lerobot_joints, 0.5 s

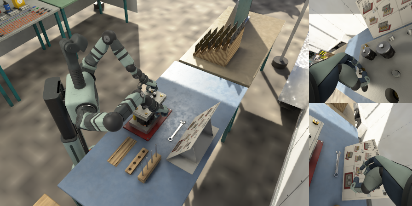R joints 143 43 52 117 57 0 -24, 501 -195 282, -1 1 -100, 99 10 -1, 15, tips 14 20 91, 15 58 92, 6 37 62, -9 33 55. L joints 145 4 28 119 27 8 9, 501 104 195, 0 0 -100, -100 1 0, 6, tips 17 -25 91, 15 -50 92, 5 -37 55, -8 -34 49. Torso joints 723. Base. Camera 285 -1114 1428, 13 66 -74, 98 -20 -1
{"right_j1.pos": 143.2, "right_j2.pos": 42.6, "right_j3.pos": 51.8, "right_j4.pos": 117.4, "right_j5.pos": 57.1, "right_j6.pos": -0.3, "right_j7.pos": -24.2, "right_grip.pos": 18, "right_thumb_x.pos": 14.3, "right_thumb_y.pos": 20.0, "right_thumb_z.pos": 91.0, "right_index_x.pos": 14.5, "right_index_y.pos": 57.8, "right_index_z.pos": 91.7, "right_middle_x.pos": 5.6, "right_middle_y.pos": 36.7, "right_middle_z.pos": 62.2, "right_ring_x.pos": -8.5, "right_ring_y.pos": 33.4, "right_ring_z.pos": 54.9, "left_j1.pos": 145.0, "left_j2.pos": 4.4, "left_j3.pos": 28.0, "left_j4.pos": 119.4, "left_j5.pos": 27.5, "left_j6.pos": 8.2, "left_j7.pos": 8.8, "left_grip.pos": 7, "left_thumb_x.pos": 17.5, "left_thumb_y.pos": -24.9, "left_thumb_z.pos": 90.8, "left_index_x.pos": 15.0, "left_index_y.pos": -50.2, "left_index_z.pos": 91.9, "left_middle_x.pos": 5.4, "left_middle_y.pos": -36.8, "left_middle_z.pos": 54.7, "left_ring_x.pos": -8.2, "left_ring_y.pos": -34.2, "left_ring_z.pos": 49.4, "t1.pos": 722.6, "forward.pos": 0.0, "left.pos": 0.0, "turn_left.pos": 0.0}

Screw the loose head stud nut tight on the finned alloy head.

{"right_j1.pos": 143.1, "right_j2.pos": 42.6, "right_j3.pos": 51.8, "right_j4.pos": 117.3, "right_j5.pos": 57.1, "right_j6.pos": -0.3, "right_j7.pos": -24.2, "right_grip.pos": 18, "right_thumb_x.pos": 14.5, "right_thumb_y.pos": 19.8, "right_thumb_z.pos": 90.9, "right_index_x.pos": 14.5, "right_index_y.pos": 57.8, "right_index_z.pos": 91.6, "right_middle_x.pos": 5.6, "right_middle_y.pos": 36.7, "right_middle_z.pos": 62.4, "right_ring_x.pos": -8.6, "right_ring_y.pos": 33.9, "right_ring_z.pos": 54.3, "left_j1.pos": 144.1, "left_j2.pos": 11.8, "left_j3.pos": 25.2, "left_j4.pos": 119.0, "left_j5.pos": 17.7, "left_j6.pos": 8.0, "left_j7.pos": -13.3, "left_grip.pos": 0, "left_thumb_x.pos": 16.3, "left_thumb_y.pos": -42.5, "left_thumb_z.pos": 81.3, "left_index_x.pos": 19.0, "left_index_y.pos": -33.2, "left_index_z.pos": 80.7, "left_middle_x.pos": 5.4, "left_middle_y.pos": -37.8, "left_middle_z.pos": 52.7, "left_ring_x.pos": -8.2, "left_ring_y.pos": -35.2, "left_ring_z.pos": 47.4, "t1.pos": 722.5, "forward.pos": 0.0, "left.pos": -0.1, "turn_left.pos": 0.0}
